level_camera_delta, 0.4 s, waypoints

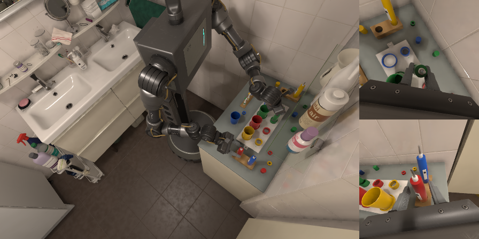R 174 992 303, 78 53 -34, -40 0 -91, 48. L 423 954 515, 50 87 6, 12 0 -99, 27. Base. Camera 1093, -14 88 46, 99 16 0

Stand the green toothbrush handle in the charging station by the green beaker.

R500500500 L500518500500501500494 B500500500
